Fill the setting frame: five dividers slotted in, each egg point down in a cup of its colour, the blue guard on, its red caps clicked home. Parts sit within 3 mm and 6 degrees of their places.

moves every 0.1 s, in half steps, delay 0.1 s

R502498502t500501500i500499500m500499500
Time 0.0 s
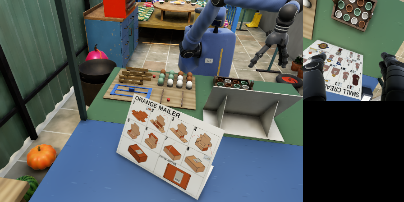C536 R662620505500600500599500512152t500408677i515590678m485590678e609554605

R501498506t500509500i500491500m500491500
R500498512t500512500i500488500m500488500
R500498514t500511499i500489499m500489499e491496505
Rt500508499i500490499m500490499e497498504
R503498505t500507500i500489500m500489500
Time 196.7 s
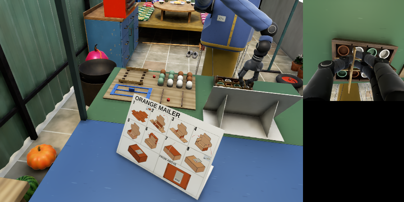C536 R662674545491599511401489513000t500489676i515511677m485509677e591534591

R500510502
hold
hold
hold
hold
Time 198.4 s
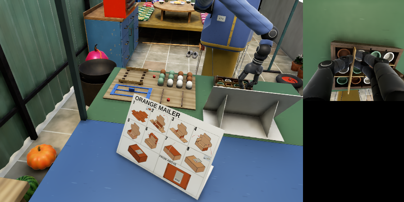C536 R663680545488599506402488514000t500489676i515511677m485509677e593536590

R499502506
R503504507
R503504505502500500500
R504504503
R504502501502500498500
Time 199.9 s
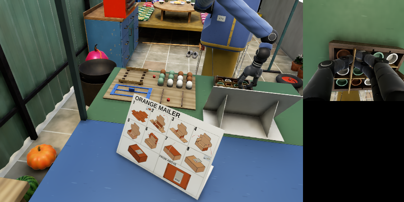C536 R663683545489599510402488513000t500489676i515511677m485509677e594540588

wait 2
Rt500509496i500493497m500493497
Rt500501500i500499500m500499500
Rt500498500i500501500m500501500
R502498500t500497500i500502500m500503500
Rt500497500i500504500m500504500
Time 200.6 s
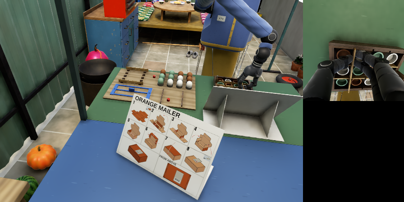C536 R663684545489599510402488513002t500487677i515512678m485511677e594540588

Rt500495500i500505500m500505500
Rm500504500
Rm500503501
Rt500498500m500502501
hold
Rm500501500
hold
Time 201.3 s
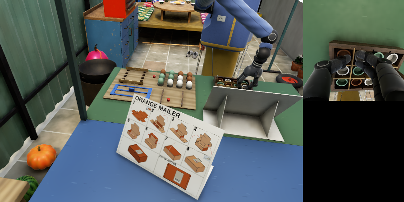C536 R663683545489599510402488513014t500481677i515518678m485517678e594540588

R500490502
R500478502
R495460503
R488444508
R469444515497504495500
R446460527490506488500
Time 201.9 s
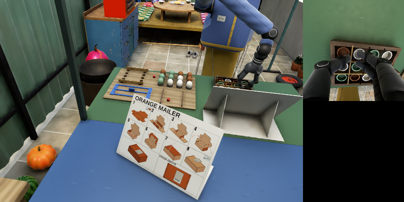C536 R661675546489599509402488513014t500481677i515518678m485517678e588533592

R436478531486508485500
R438490530488506486500e390492535
R455496523492504490500e424496527
R473496516e452500518
R488498508e477508506
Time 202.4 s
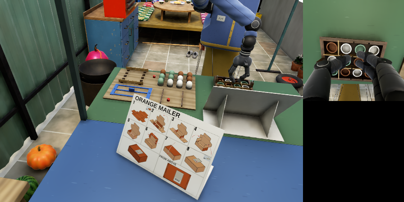C536 R647671552500600500402500519014t500481677i515518678m485517678e564530600

R497498504e492506501
Re496502499
hold
hold
hold
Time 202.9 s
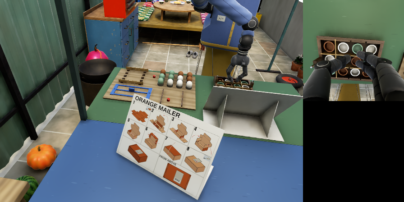C536 R646671552500600500402500519014t500481677i515518678m485517678e563530600

R502498500
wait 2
R495486503500502500500
R484476507500504500500
R460472517500510500500
R438478530500516500500
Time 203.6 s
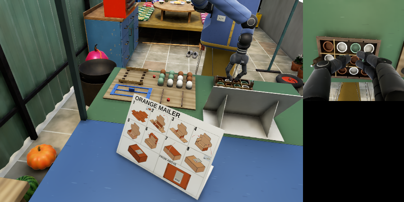C536 R643668553500600500402500521014t500481677i515518678m485517678e561529601

R416484536500522502500e425490544
R404490540500524502500e420492549
R399496543502526502500e418496552
R399498543502526502500e415502554
R401500543502526502500e419504557
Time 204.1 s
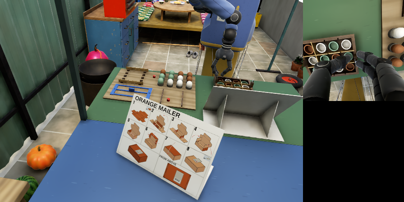C536 R619665563499600500409499540014t500481677i515518678m485517678e542526613

R399498543502526502500e420504561
R399498543504526503500e422506563
R399496543502526502500e425506566
R399498543502528502500e429506571
R401498543502526502500e430508573
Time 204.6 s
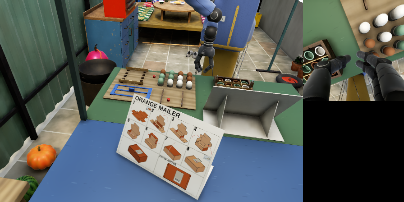C536 R592665573498600501421498561014t500481677i515518678m485517678e521526630

R399498541502526502500e434510574
R399498541502526502500e436510576
R399498543502526502500e441510579
R399498543502526502500e432534584
R399498543504526503500e426552586
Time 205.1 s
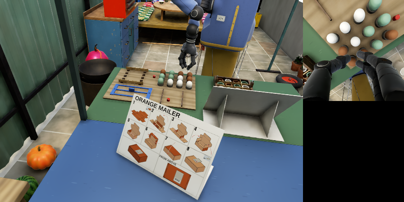C536 R565665584498600502437497578014t500481677i515518678m485517678e503528651

R399500545504528503500
R399498543502526502500
R401496541502526502500
R399496541502526502500e463516585
R399498543504526503500e467514582
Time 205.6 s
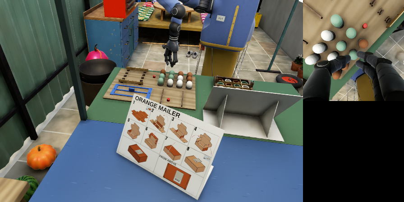C536 R535666596499600504460495592014t500481677i515518678m485517678e485538678

R399498543502526502500e472518578
R399498543502526502500e474522577
R397496543502526502500e477524573
R399496543504526503500e480524568
R399496541502526502500e483526564
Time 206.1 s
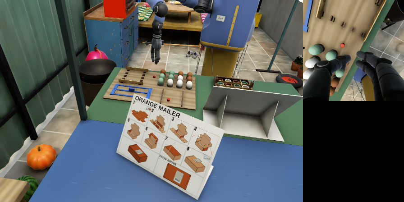C536 R510666606500600506480494598014t500481677i515518678m485517678e479542695

R399498541502526502500e485524562
R399502543502526502500e488524555
R403508544504526503500e490524547
R412524537502526502500e490530535
R428542530502524502500
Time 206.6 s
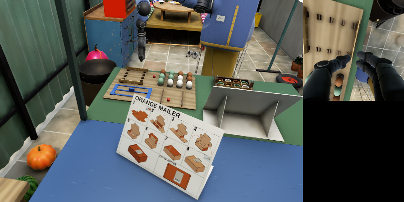C536 R481668617502600508507492599014t500481677i515518678m485517678e475549714

R454554520502518502500
R476550510502510502500
R493538503500504502500
R502522500
R504508503
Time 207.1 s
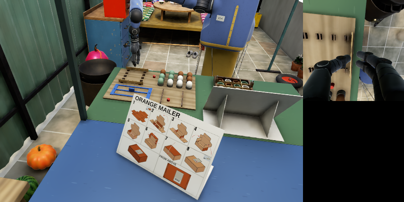C536 R474680620502600509516491598014t500481677i515518678m485517678e474554714

R504500501
hold
hold
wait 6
R504494501
hold
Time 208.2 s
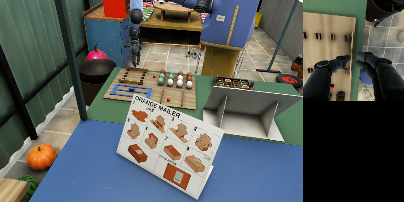C536 R474681620502600508515492598014t500481677i515518678m485517678e473555714

hold
hold
R502504498
R505512495
R514522492
R522526492500498500500
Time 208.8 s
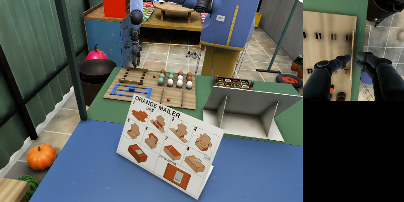C536 R475683619502600508515492598014t500481677i515518678m485517678e473556712

R521522496e496524487
R514516500e495530495
Re496522499
R504500503
hold
